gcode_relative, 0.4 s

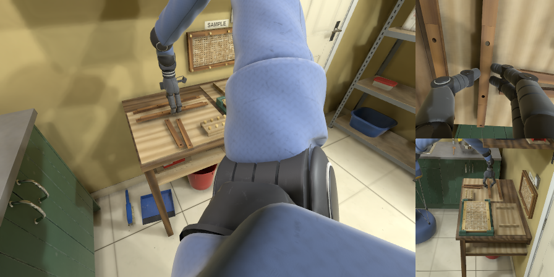R 629 -738 46, 1 0 -100, -81 59 -1, 19, tips 0 -21 176, 15 21 178, -15 20 178. Base. Head -63 42. Camera 93 -83 582, 34 -66 -67, -89 -45 0

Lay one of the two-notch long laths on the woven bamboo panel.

G91 G1 X-32.6 Y-36.1 Z40.3 A0.0 B0.0 C0.0 S3.7
